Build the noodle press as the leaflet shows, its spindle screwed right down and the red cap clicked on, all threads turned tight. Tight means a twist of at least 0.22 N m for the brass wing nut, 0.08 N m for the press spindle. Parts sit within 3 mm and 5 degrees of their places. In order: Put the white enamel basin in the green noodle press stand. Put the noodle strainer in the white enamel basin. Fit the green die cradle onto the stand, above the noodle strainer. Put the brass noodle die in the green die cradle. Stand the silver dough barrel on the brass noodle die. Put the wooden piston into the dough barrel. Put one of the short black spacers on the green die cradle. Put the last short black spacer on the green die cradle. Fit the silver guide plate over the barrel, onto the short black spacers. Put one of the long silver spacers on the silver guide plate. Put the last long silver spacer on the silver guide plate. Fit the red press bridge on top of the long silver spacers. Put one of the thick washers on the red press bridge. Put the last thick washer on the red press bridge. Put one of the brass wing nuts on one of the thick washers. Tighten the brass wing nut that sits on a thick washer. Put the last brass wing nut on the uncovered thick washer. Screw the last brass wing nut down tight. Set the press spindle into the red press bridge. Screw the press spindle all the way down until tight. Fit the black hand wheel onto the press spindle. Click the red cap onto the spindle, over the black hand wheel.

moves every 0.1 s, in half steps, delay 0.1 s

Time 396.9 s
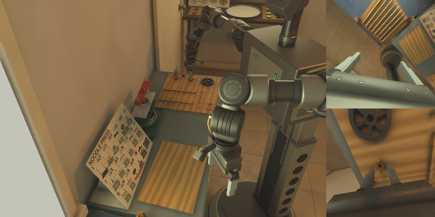C538 R543786703500600499475500403036e567664674 L538679394500600500469500595110e600603391

hold
hold
R501510502
R504522500
R504528500502498499500
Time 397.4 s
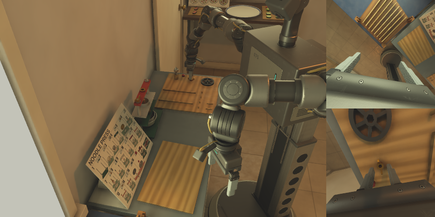C538 R543787703500600499475499403036e566665673 L538679394500600500469500595110e600603391

R503526501
R500516500
hold
hold
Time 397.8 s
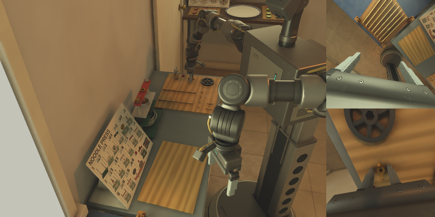C538 R543791703500600500476500403036e563668672 L538679394500600500469500595110e600603391

R500498500500500500464
hold
hold
R500500500
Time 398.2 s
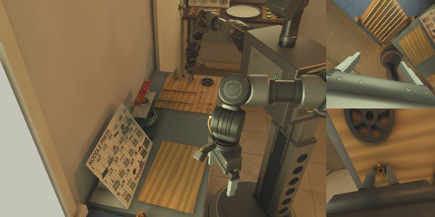C538 R544791703500600500476500403021e563668672 L538679394500600500469500595110e600603391

hold
hold
R500496500
R499488498
R493476494
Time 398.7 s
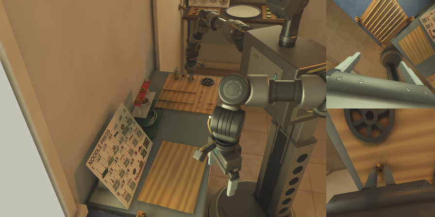C538 R543790703500600500476500403020e564667672 L538679394500600500469500595110e600603391

R485466489498496501500
R469456480498492501500e518472508 Le498500501
R454450469500486500500
R438448457502478499500
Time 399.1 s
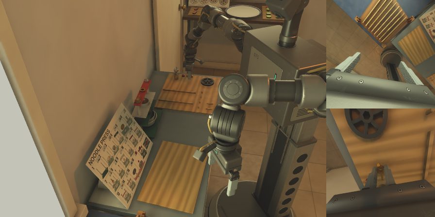C538 R538782699500600500481500402020e568662674 L538679394500600500469500595110e600603391

R425450445500470500500
R425454439500464500500
R427456434500462500500
R430456431500460500500
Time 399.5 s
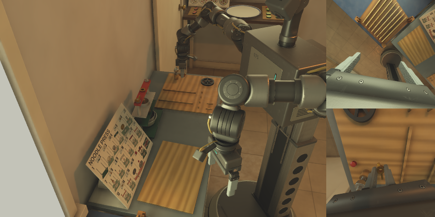C538 R525774689500600500501500400020e568660674 L538679394500600500469500595110e600603391

R432456430499460498500
R436454428499460498500
R437452426500460500500
R441452424500460500500
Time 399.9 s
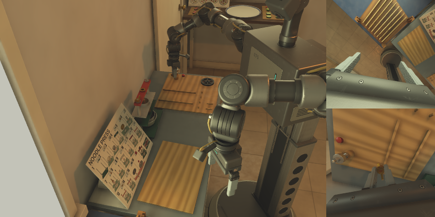C538 R512765675500600500529500404020e563661672 L538679394500600500469500595110e600603391

R443450425500460500500
R442448424500460500500
R445446425500460500500
R447444424500460500500
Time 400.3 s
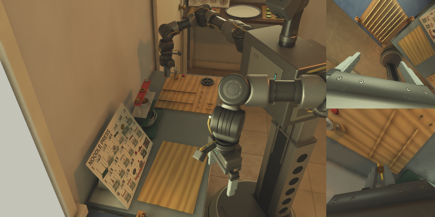C538 R499753658500600500557500418020e554663669 L538679394500600500469500595110e600603391

R451444424500460500500e447498473 Le500500500
R455448429500462500500e449494473
R460452436500466500500e450478470 Le500500500
R463454437499468498500e448466466 Le500500500
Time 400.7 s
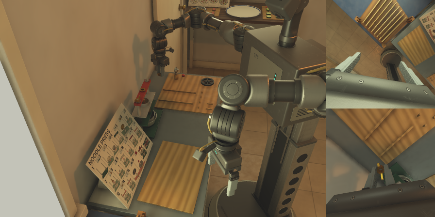C538 R490743644500600500576500436020e545662664 L538679394500600500469500595110e600603391

R459446432500464500500e444452462 Le500500500
R456442425502462499500e441450454
R453442422502460499500e442446450
R456450425500462500500e444444444
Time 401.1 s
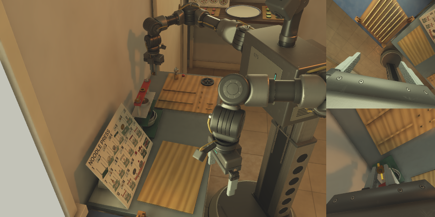C538 R481732630500600501590500457020e533652655 L538679394500600500469500595110e600603391

R458462430500468500500e451450446
R464478441500474500500e460460451
R473494457500482500500e470470460
R482504470498490501500
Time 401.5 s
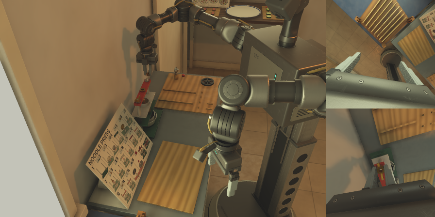C538 R473727618500600501597500475020e525643645 L538679394500600500469500595110e600603391

R490506485498496501500
R497506493
R499504498
hold
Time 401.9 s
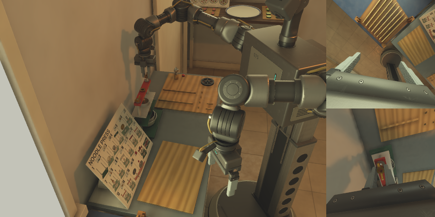C538 R472728616500600500597500477020e523643643 L538679394500600500469500595110e600603391

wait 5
R500500500
R501504502
R501508502502500499500
R501512502
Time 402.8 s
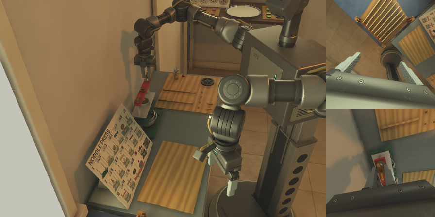C538 R472728616500600500597500477020e523643643 L538679394500600500469500595110e600603391

R500512500
R502512499
R502512499
hold
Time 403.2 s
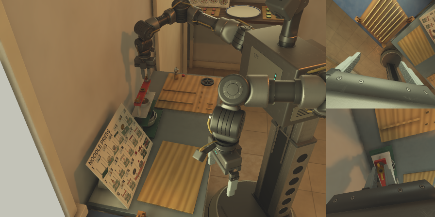C538 R472731616500600501597500477020e523644643 L538679394500600500469500595110e600603391

R500504500
R500500500
hold
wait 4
R500500500501538502500
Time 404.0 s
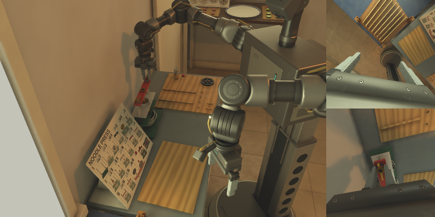C538 R472732616500600501597500477020e523645643 L538679394500600500469500595110e600603391

R500500500501576502500
R500500500500596500500e501504502
R500500500498598501500e499494498
R500500500500598500500
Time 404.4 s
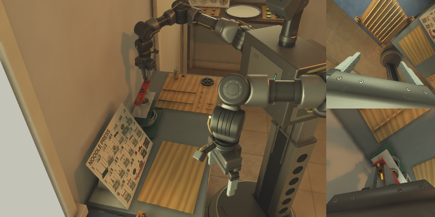C538 R472732616500600501580500440020e523646643 L538679394500600500469500595110e600603391

R500500500500598500500
R500500500500598500500e500502500
R500500500500596500500e502490499
R500500500500584500500
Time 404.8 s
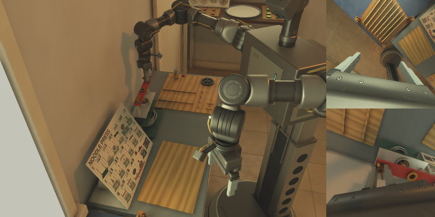C538 R472732616501600501516500401020e522645643 L538679394500600500469500595110e600603391

R500500500500566500500
R500500500500538500500
R500500500500514500528
hold
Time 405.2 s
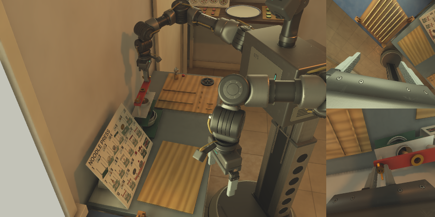C538 R472732616501600500477500403020e522645643 L538679394500600500469500595110e600603391

hold
hold
R502498499
R504494494
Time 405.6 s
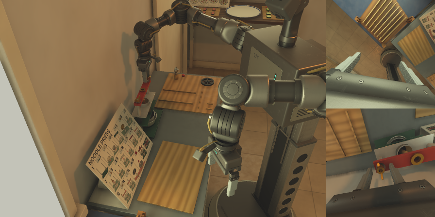C538 R472732616501600500477500403048e522645643 L538679394500600500469500595110e600603391

R507490491
R514488486
R519488484
R516492487
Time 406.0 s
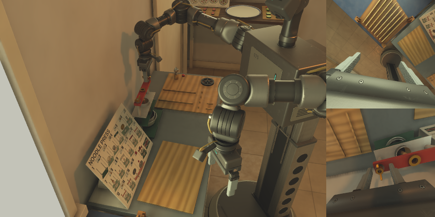C538 R474730614501600500477500403048e523645644 L538679394500600500469500595110e600603391

hold
hold
hold
R506500483500488500500
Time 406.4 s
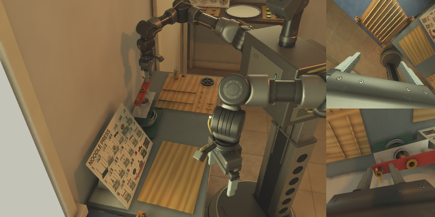C538 R475729613501600500477500403048e524645644 L538679394500600500469500595110e600603391

R512500463500476500500
R503500452500470500500
R486500454500468500500
R467498465500468500500e475486463
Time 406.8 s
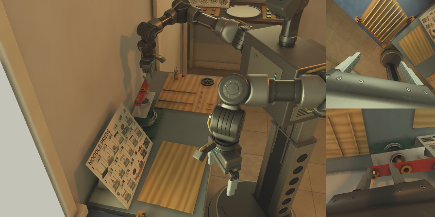C538 R476729606501600501492501400048e521644640 L538679394500600500470500595110e600603391

R458500486500468500500
R458500512498468501500
R469500536500468500500
R492502550501468502500
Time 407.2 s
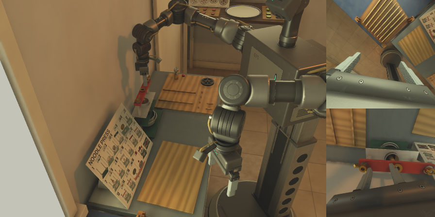C538 R469729605501600500515500401048e517643636 L538679393500600500469500595110e600603391

R515502554501470502500
R538500548501470502500
R553500531500468500500
R559500509502468499500
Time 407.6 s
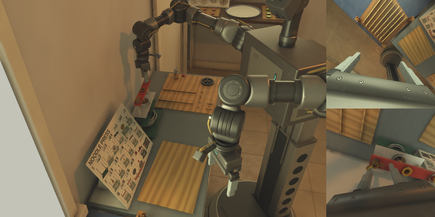C538 R471729613500600500533500406048e522643641 L538679394500600500469500595110e600603391

R556500485502470499500e522494524
R538500464500470500500
R516500453499470498500
R490500452499468498500
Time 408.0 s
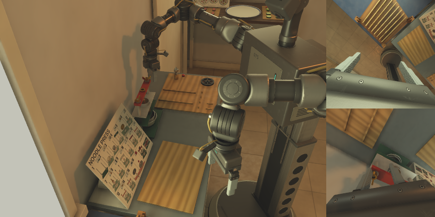C538 R481730611500600501555501417049e526642646 L538679394500600500470500595110e600603391

R470500462499468498500
R458500486500468500500
R453500512500468500500
R465500537500470500500
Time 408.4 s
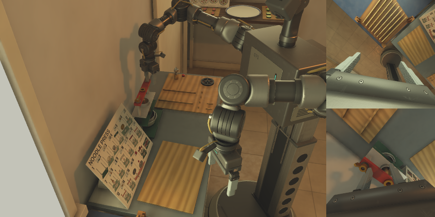C538 R476730606500600501572500431048e521641640 L538679394500600500470500595110e600603391

R482500552498470501500
R506500560501468502500
R526502556501468502500
R545502538501470502500e538500543
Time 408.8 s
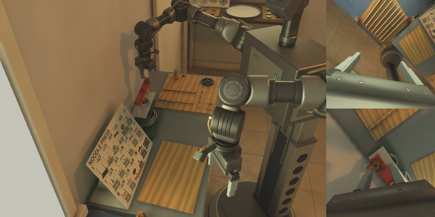C538 R473730614500600500584500446048e523642642 L538679393500600500469500595110e600603391

R556500517500470500500
R551498489502468499500
R537498468502468499500
R517500455500470500500
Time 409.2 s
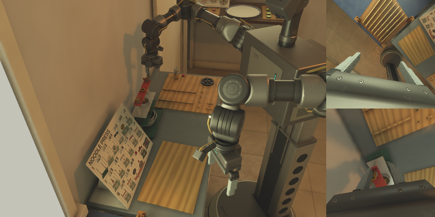C538 R483730617499600501595501468048e530642650 L538679394500600500469500595110e600603391

R495500455499470498500
R472500466499468498500
R453500484500468500500
R450500511500470500500
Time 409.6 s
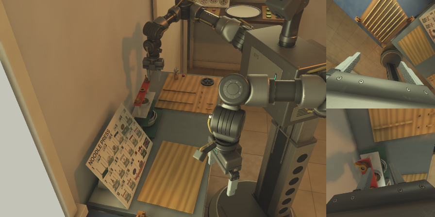C538 R481730610500600501599500489048e525640644 L538679394500600500470500595110e600603391

R455500534500468500500
R472500554501468502500e507494506
R490502562501470502500
R515502556501470502500
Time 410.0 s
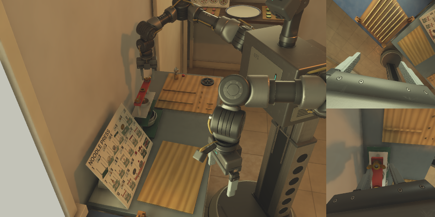C538 R474730617500600501599500511048e525640644 L538679393500600500469500595110e600603391

R536502544501470502500e540522549
R548500518500468500500
R550500496500470500500
R539498472502470499500
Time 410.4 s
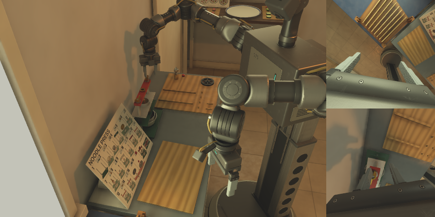C538 R479730623499600500596501529048e530643651 L538679394500600500469500595110e600603391

R523498459500468500500
R493498453500468500500
R468500461500468500500
R450500483500468500500
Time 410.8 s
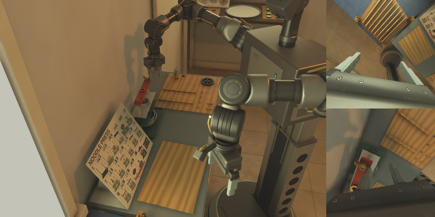C538 R484730617499600500587501549048e531642651 L538679394500600500470500595110e600603391

R444500505500468500500
R447500525500470500500
R459502533500472500500
R475500525498482501500
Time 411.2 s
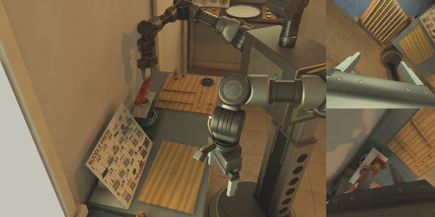C538 R473730618500600501573500569048e524641643 L538679393500600500469500595110e600603391

R492500512
R501500502501498502500
hold
hold
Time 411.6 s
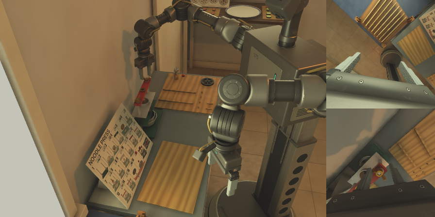C538 R471731620499600500568501573048e524641643 L538679394500600500469500595110e600603391

hold
R503502492500500500487
R506504483500500500478e495494493
R507506478
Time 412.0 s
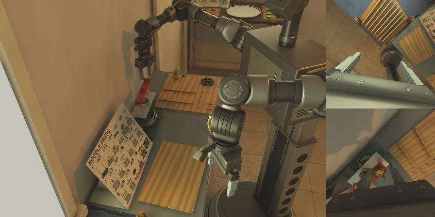C538 R471731619499600500568501573044e524641643 L538679394500600500469500595110e600603391

R509506484499508498500
R505502490499546498500
R502500495500586500500
R500502500500608500500
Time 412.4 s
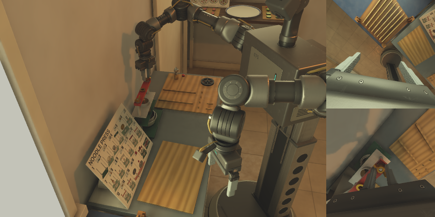C538 R472731616499600500581500558026e523642642 L538679394500600500469500595110e600603391

R500502500500614500500e501506502
R500500500500616500500
R500500500500616500500
R500500500500616500500
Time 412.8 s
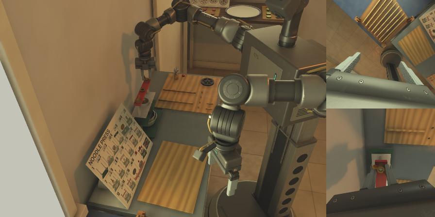C538 R472732616500600501599500483026e523644643 L538679394500600500470500595110e600603391

R500500500498612501500
R500500500500594500500e501504502
R500500500500572500500
R500500500500558500500
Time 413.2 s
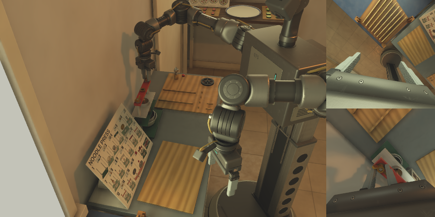C538 R472732616500600501564500423027e522645643 L538679394500600500469500595110e600603391

R499500498500556500500
R499500498500556500500e499496498
R499500498500556500500
R500500500500554500500e503492501
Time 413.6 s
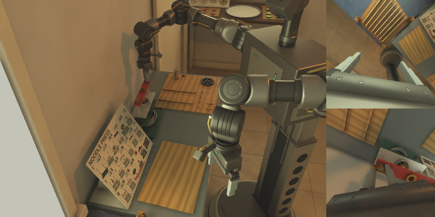C538 R472732616501600501530501405027e522646643 L538679394500600500469500595110e600603391

R500500500500552500500
R500500500500542500500
R500500500498530501500
R500500500500496500500
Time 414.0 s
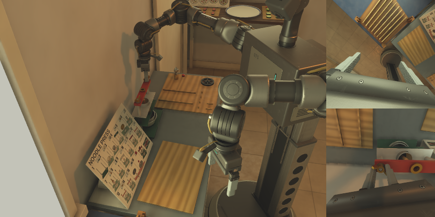C538 R472732616501600501500501400028e522646643 L538679394500600500469500595110e600603391

hold
hold
hold
hold
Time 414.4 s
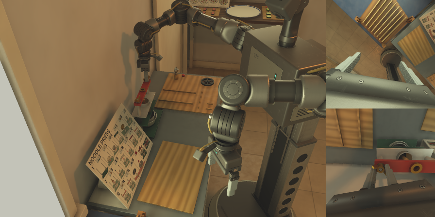C538 R472732616501600501504501400026e522646643 L538679394500600500469500595110e600603391

R500500500500500500507
hold
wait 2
R500498500
R500494500
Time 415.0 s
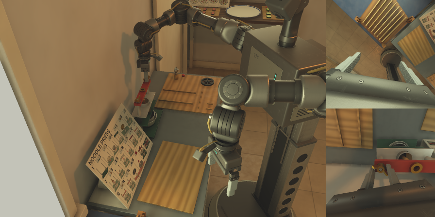C538 R472732616501600501504501400033e522646643 L538679394500600500469500595110e600603391

R500486500
R503470501e504478500
R503454503e509464501
R507444512e516462507
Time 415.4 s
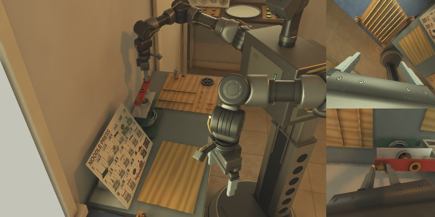C538 R472729616501600501504501400033e523644643 L538679394500600500469500595110e600603391

R514448525e521472515
R522466545500494500500e531484529
R531492563500488500500
R538522582500480500500
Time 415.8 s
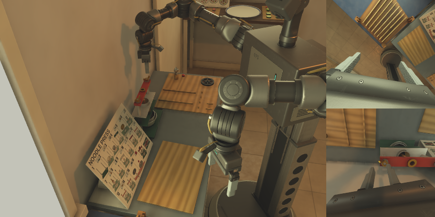C538 R475719622501600501506501400033e529638648 L538679393500600500469500595110e600603391

R542542593500474500503
R547556600500468500500
R547556598500464500505
R548554597500460500500
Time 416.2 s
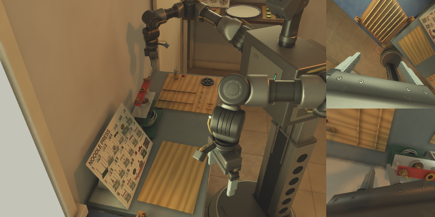C538 R484728641500600500525500403038e541647660 L538679394500600500469500595110e600603391

R548554595500460500500
R546554596500460500500
R547554600503460501500
R548552602503460501500
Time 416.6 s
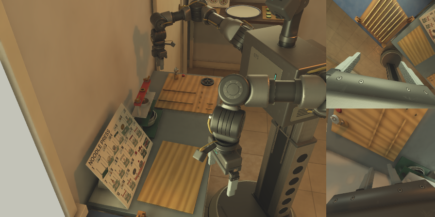C538 R493739660500600500551500414038e552656668 L538679394500600500469500595110e600603391

R547552600500460500504
R547550600500460500500
R549550599500460500505
R547550600501460502500
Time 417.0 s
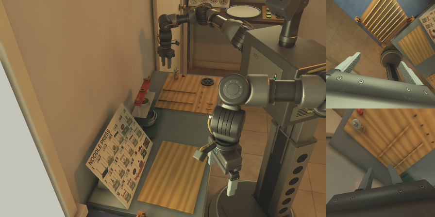C538 R503749680500600500572500431043e560662671 L538679394500600500469500595110e600603391

R547550600503460501500
R543548595502464499500
R540546587502468499500
R532538571500476500500
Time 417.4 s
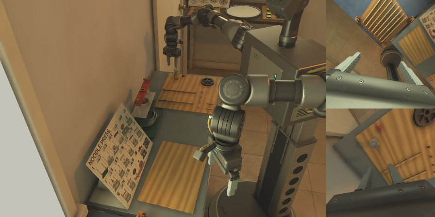C538 R513759700500600499588499452043e559663671 L538679394500600500469500595110e600603391

R525532554501482502500
R516522535501490502500e487508494
R510514520e492510497
Re497512499
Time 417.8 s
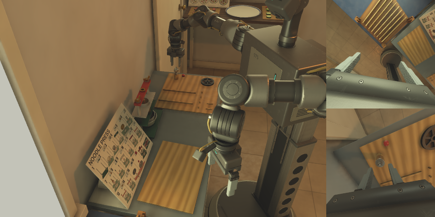C538 R517765710500600499593500462043e556665670 L538679394500600500469500595110e600603391

hold
hold
hold
hold
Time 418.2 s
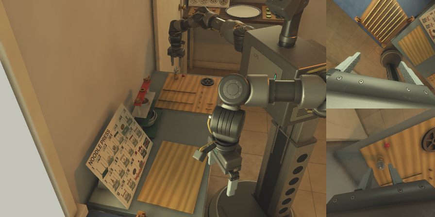C538 R518766710500600500592500462043e557666670 L538679394500600500469500595110e600603391

hold
R500502500500492500500
R499506498500484500500
R499508496500476500500
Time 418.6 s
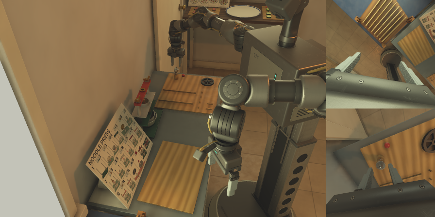C538 R518766710500600500594500467043e556666669 L538679394500600500469500595110e600603391

R498510494500472500500
R499520496500478500500
R499532498500486500500
R499538498
